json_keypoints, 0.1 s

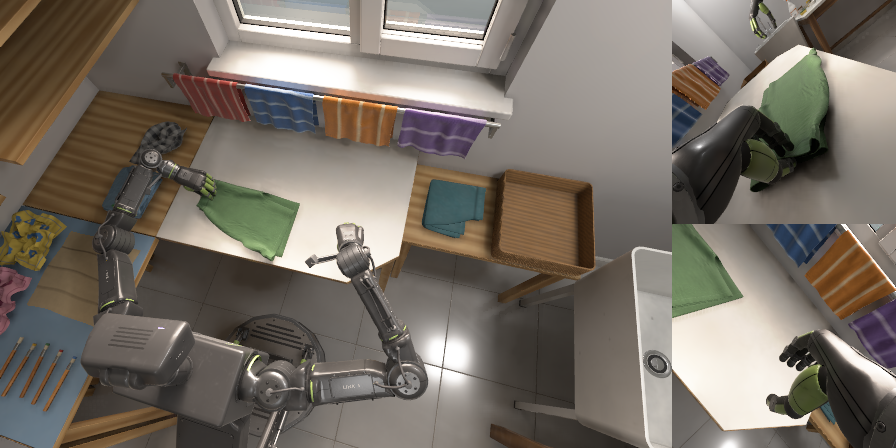R 448 -292 936, 1 1 -100, 94 34 1, 50, tips 15 14 124, 21 79 125, 4 79 125, -12 80 122, -27 82 109. L 562 265 819, -2 -28 -96, 3 96 -28, 7, tips 15 -33 124, 21 -56 126, 3 -55 127, -13 -52 122, -27 -53 109. Base. Camera 138 -409 1887, 36 16 -92, 25 -97 -7
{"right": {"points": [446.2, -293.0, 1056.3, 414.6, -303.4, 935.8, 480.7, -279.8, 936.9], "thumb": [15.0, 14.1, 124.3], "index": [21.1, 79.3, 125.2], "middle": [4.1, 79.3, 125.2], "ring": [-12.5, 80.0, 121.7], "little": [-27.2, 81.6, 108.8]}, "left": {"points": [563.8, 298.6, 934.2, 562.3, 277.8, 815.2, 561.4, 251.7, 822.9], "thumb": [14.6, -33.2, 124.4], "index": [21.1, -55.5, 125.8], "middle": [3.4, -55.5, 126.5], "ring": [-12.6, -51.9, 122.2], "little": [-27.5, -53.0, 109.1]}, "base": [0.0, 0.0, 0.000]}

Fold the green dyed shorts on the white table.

{"right": {"points": [446.7, -293.0, 1056.1, 415.1, -303.5, 935.6, 481.1, -279.9, 936.6], "thumb": [15.1, 14.2, 124.3], "index": [21.2, 80.0, 125.5], "middle": [3.6, 79.9, 125.5], "ring": [-12.0, 79.8, 121.6], "little": [-27.1, 81.7, 108.8]}, "left": {"points": [565.0, 301.9, 929.1, 562.8, 273.4, 812.1, 562.2, 254.5, 818.4], "thumb": [14.6, -38.2, 124.4], "index": [21.2, -49.5, 125.8], "middle": [4.4, -47.5, 125.5], "ring": [-12.5, -47.7, 121.1], "little": [-27.9, -49.5, 109.1]}}
